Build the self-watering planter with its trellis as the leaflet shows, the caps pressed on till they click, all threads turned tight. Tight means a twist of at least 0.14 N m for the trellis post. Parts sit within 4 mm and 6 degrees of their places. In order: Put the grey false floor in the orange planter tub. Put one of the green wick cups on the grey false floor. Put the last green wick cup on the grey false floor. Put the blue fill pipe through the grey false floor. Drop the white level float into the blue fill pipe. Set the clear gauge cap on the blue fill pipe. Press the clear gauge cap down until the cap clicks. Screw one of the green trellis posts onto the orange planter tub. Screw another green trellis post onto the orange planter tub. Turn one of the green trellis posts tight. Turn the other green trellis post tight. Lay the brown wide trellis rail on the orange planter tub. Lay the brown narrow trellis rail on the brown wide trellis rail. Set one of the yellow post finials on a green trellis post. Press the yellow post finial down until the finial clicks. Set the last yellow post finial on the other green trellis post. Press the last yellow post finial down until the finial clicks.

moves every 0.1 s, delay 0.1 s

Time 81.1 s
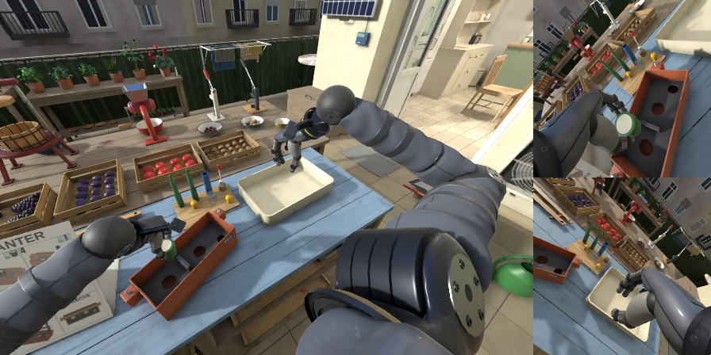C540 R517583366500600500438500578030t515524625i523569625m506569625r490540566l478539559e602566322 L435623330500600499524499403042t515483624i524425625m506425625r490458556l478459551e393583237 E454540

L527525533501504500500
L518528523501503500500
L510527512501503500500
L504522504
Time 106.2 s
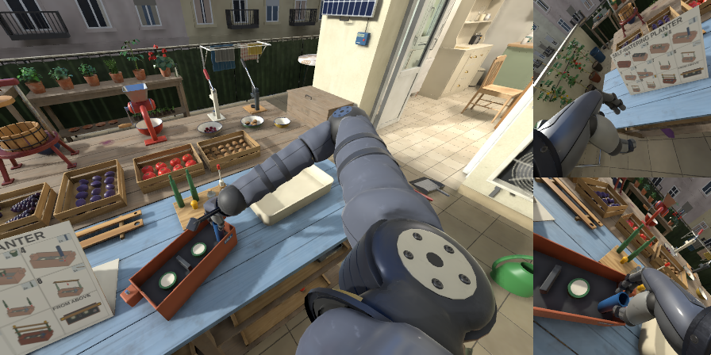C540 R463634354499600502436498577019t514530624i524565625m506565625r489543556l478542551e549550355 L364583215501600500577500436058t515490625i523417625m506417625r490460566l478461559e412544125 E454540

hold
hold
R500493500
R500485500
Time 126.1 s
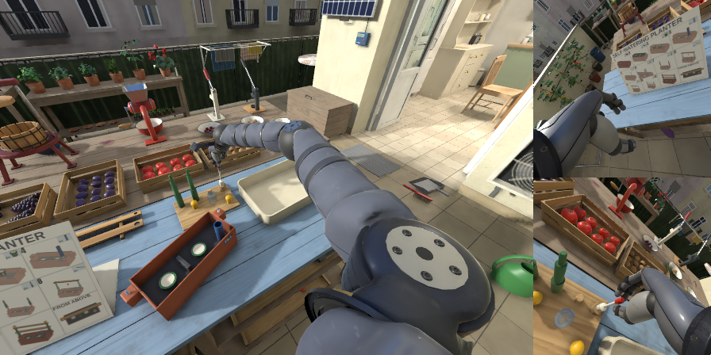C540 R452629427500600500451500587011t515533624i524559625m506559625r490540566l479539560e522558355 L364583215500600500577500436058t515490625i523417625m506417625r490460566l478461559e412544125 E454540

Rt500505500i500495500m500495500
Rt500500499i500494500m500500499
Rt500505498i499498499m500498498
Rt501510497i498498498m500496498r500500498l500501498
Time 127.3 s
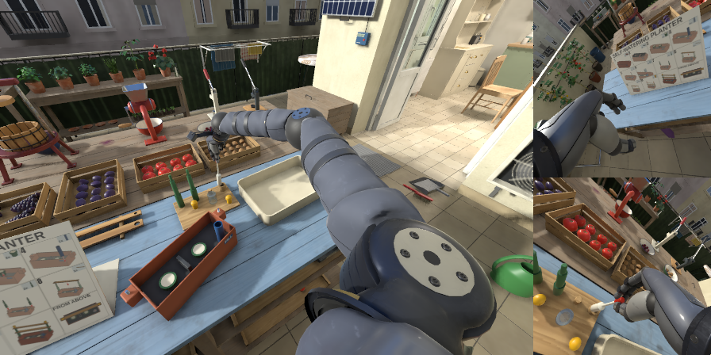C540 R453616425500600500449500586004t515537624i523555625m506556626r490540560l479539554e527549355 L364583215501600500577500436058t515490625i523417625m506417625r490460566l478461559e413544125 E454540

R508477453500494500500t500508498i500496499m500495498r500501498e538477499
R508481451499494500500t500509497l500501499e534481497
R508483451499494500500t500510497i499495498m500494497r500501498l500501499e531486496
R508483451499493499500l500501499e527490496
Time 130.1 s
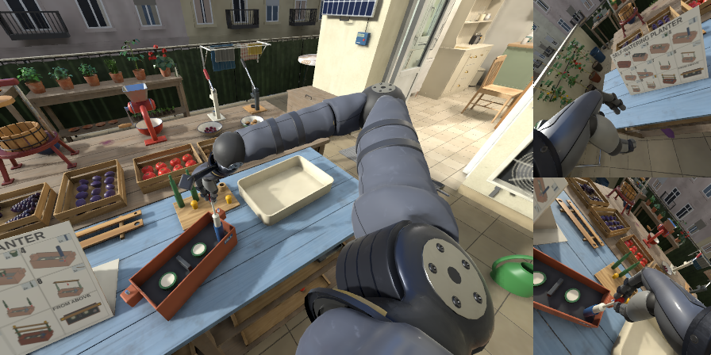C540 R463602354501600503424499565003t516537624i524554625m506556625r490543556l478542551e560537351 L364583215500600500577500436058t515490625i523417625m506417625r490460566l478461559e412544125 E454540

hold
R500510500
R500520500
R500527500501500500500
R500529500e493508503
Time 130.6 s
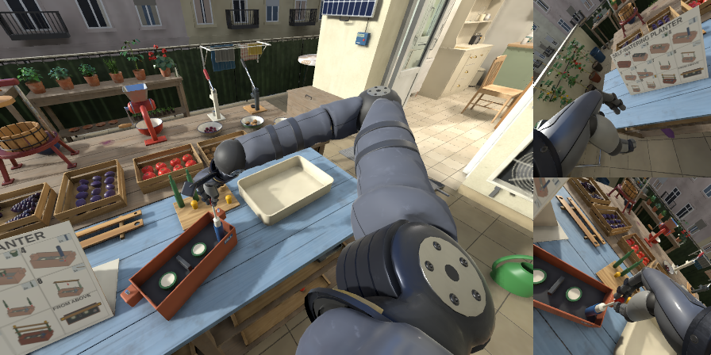C540 R463608354501600503424499565003t516537624i524554625m506556625r490543556l478542551e559539352 L364583215500600500577500436058t515490625i523417625m506417625r490460566l478461559e412544125 E454540

R500530500e493508503
R500529500e493510503
R501528500
R501526500
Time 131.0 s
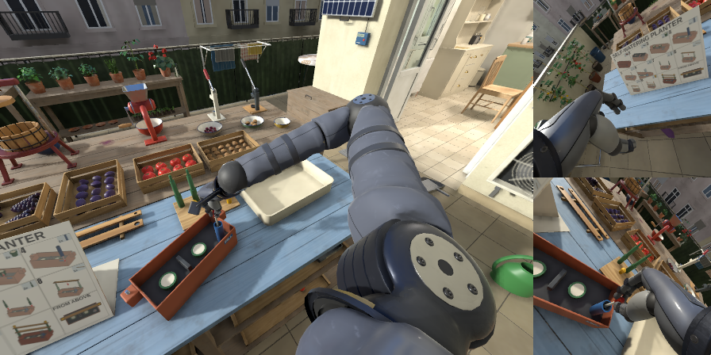C540 R463621354501600503424499565003t516537624i524554625m506556625r490543556l478542551e556543353 L364583215500600500577500436058t515490625i523417625m506417625r490460566l478461559e412544125 E454540

R500520500
R500514500
R500510500
R500508499
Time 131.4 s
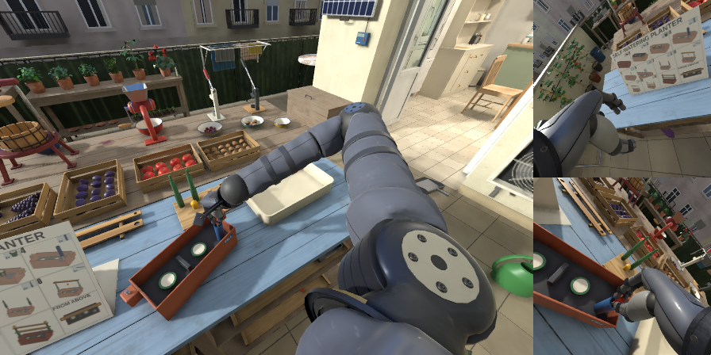C540 R463629354501600503424499565003t516537624i524554625m506556625r490543556l478542551e554548354 L364583215500600500577500436058t515490625i523417625m506417625r490460566l478461559e412544125 E454540

R500505499
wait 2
Rt499507498i499497499m499496498
Rt500502499i500499499m500499499
Rt500499500i500501500m500501500
Rt500498500i500502500m501502500
Rt500497500i500503500m500503500
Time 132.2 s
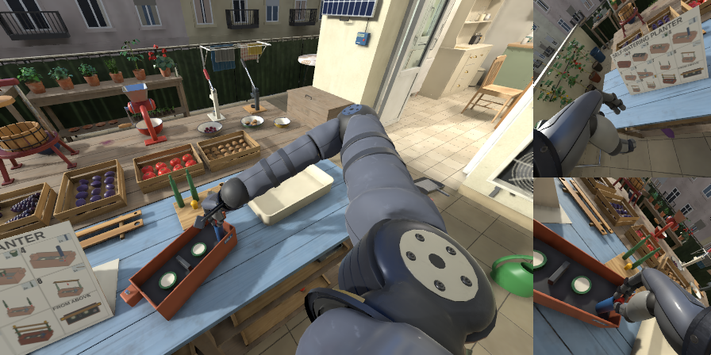C540 R463631354501600503424498565005t515536624i524555625m506557625r490543556l478542551e553549354 L364583215500600500577500436058t515490625i523417625m506417625r490460566l478461559e412544125 E454540

Rt500496500i500504500m500504500
Rt500492500i500510500m500509500r500499502l501498503
Rt500494500r500498506l500499503
Rr500500505l500498505
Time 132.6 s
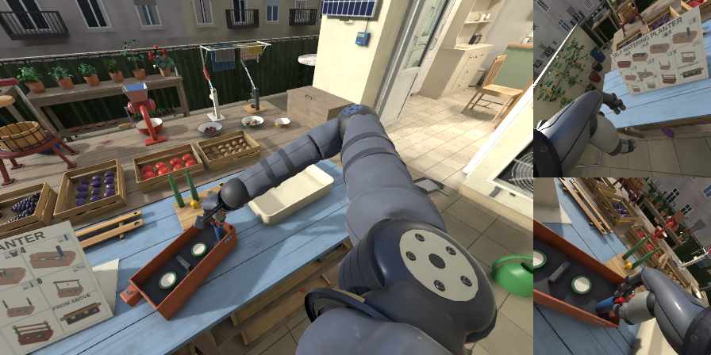C540 R463631354501600503424498565015t515531624i524561625m506562625r490542557l478541552e553549354 L364583215500600500577500436058t515490625i523417625m506417625r490460566l478461559e412544125 E454540

Rm500501500r500500502l500499503
Rr500500502
Rr500500502l501500502
R500498500t500496500i500504500m500504500r500500502
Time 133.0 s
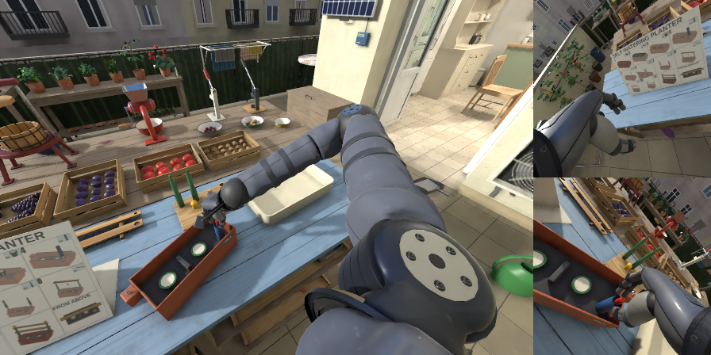C540 R463631354501600503424498565024t515527624i524567625m507567625r490541562l478540556e553549354 L364583215500600500577500436058t515490625i523417625m506417625r490460566l478461559e412544125 E454540

R500490500t500488500i500512500m500512500r500500502
R499480502500499500500t500486500i500513500m500513500l500500502e506489499
R496473512500497500500r500500501e506484498 Le501499499
R492473523500494500500m500504500r500499501e504484497
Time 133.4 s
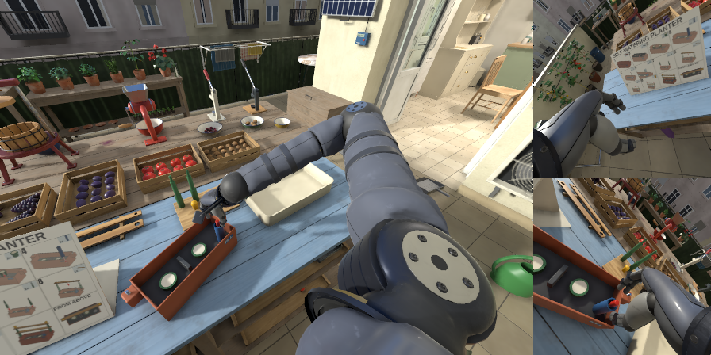C540 R462626355501600503423498564048t515516624i524579625m507578625r490541565l478539559e554548354 L364584215501600500577500436058t515490625i523417625m506417625r490460566l478461559e412544125 E454540

R487486536499493500500e498490499
R483501546499492500500r500499501e490500502
R482514549499492500500e484509504
R483519548499492500500
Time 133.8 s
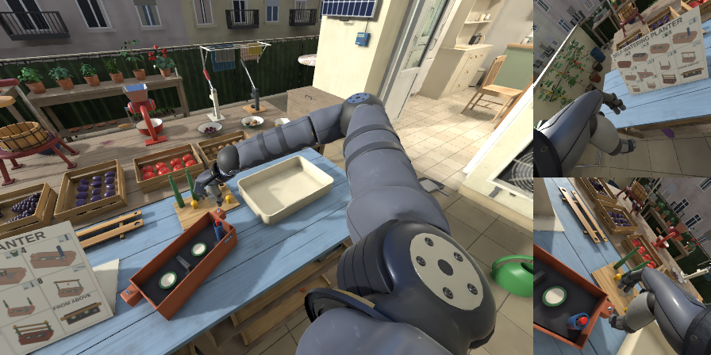C540 R457621372501600502416499555053t515513624i524580625m507581625r490540566l478540560e553543354 L364583215500600500577500436058t515490625i523417625m506417625r490460566l478461559e412544125 E454540

R484521547499492500500
R483522547500492501500
R483523546500492501500
R484525544500493500500
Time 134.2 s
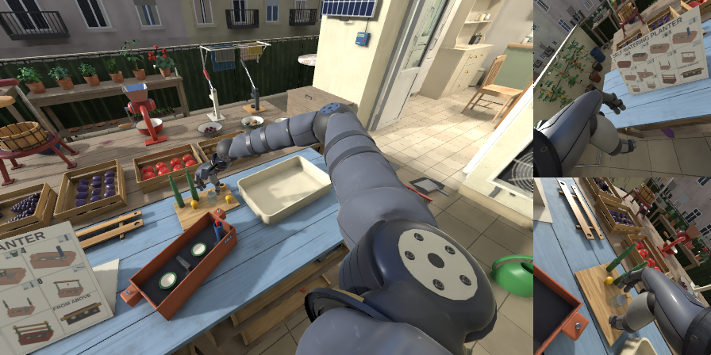C540 R449630393500600501410500544053t515513624i524580625m507581625r490540566l478540560e541548356 L364583215500600500577500436058t515490625i523417625m506417625r490460566l478461559e412544125 E454540

R487526535500494500500
R492526523500494500500
R496521512500496500500
R499515504500498500500
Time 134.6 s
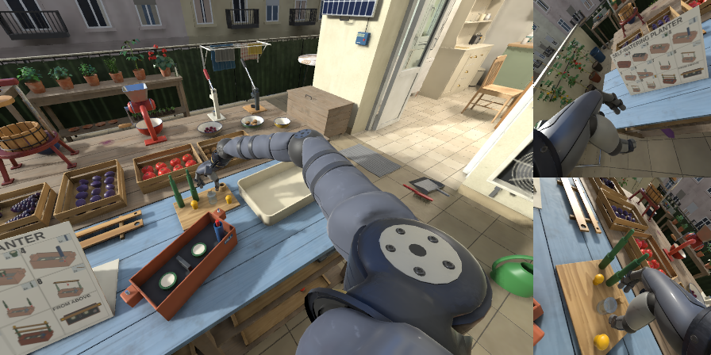C540 R445641406500600500407500536053t515513624i524580625m507581625r490540566l478540560e528563355 L364583215500600500577500436058t515490625i523417625m506417625r490460566l478461559e413544125 E454540

R500509501
R500506500
hold
hold
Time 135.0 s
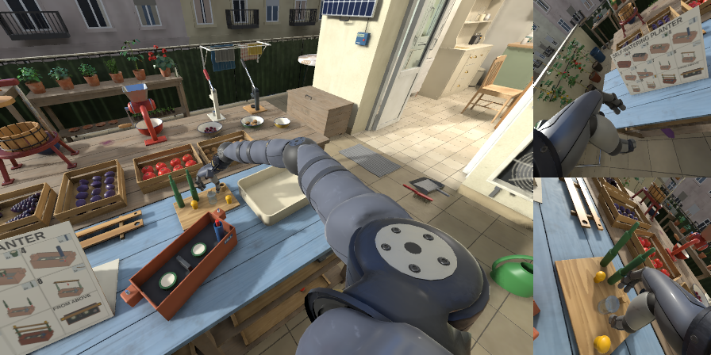C540 R445645407500600500406500535053t515513624i524580625m507581625r490540566l478540560e525568354 L364583215500600500577500436058t515490625i523417625m506417625r490460566l478461559e412544125 E454540

R500500500
hold
R500502499
R500511499
R500519499t500505500i500496500m500496500
R501522500i500495500m500495500
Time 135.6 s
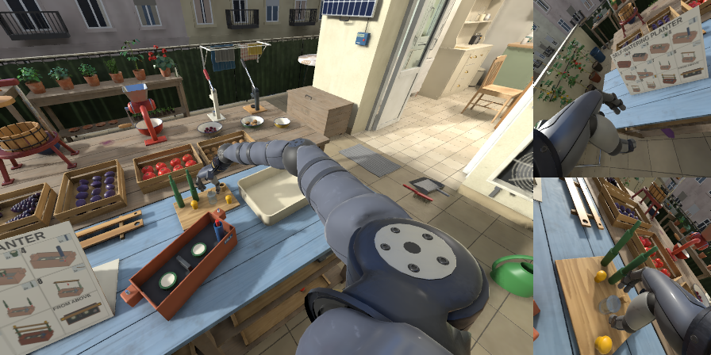C540 R444647407500600500406500535053t515513624i524580625m507581625r490540566l478540560e524570353 L364583215500600500577500436058t515490625i523417625m506417625r490460566l478461559e412544125 E454540

R500519500t500505500i500495500m500495500
R500511500t500504500i500495500m500495500
Rt500504500i500495500m500495500
Rt500504500i500495500m500495500
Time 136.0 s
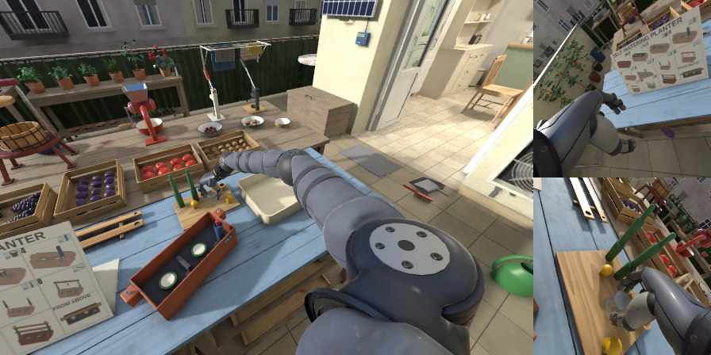C540 R445654407500600500406500535041t515518624i524574625m507575625r490540566l478540560e521575351 L364583215500600500577500436058t515490625i523417625m506417625r490460566l478461559e412544125 E454540

Rt500504500i500495500m500495500
R501500500t500504500i500495500m500495500
Rt500504500i500495500m500495500
Rt500502500i499499500m500499500
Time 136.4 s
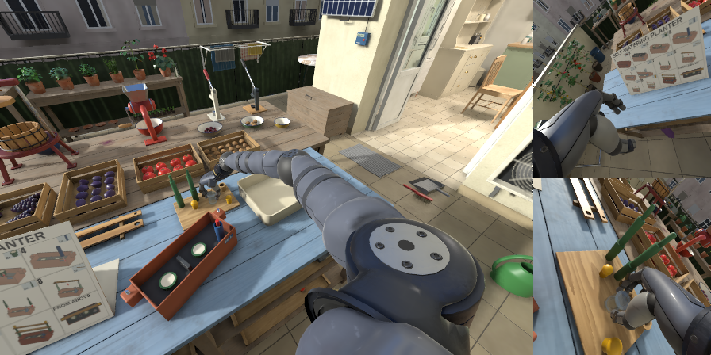C540 R445654407500600500406500535032t515522625i524568626m507569626r490540566l478540560e522575351 L364583215500600500577500436058t515490625i523417625m506417625r490460566l478461559e412544125 E454540

R500500500t500508498i499497499m500497498r500500499l501500499
R500499500t501514497i499495499m499495498r500500497l501500497
R500491500t501515496i499493498m499494497e503490503
R500480499t501515497i499492498m500492498r500500497l501500497
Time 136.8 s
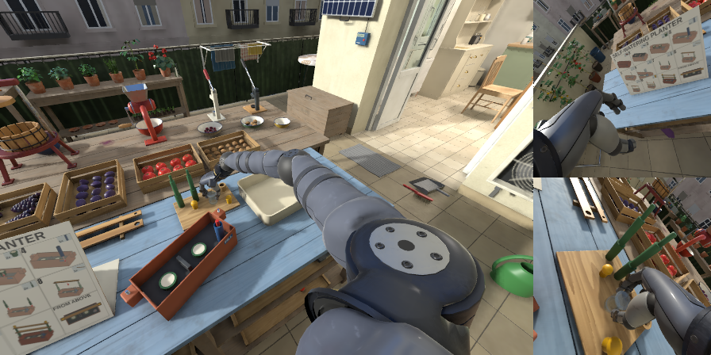C540 R445654407500600500406500535030t515523624i524568626m506568625r490540565l479540558e522575351 L364583215500600500577500436058t515490625i523417625m506417625r490460566l478461559e412544125 E454540

R502467493500501500500r500500497
R506459485500503500500l500500498
R510458476500504500500r500500497l500500498e531456509
R513462468500503500500e531456505 Le500500500
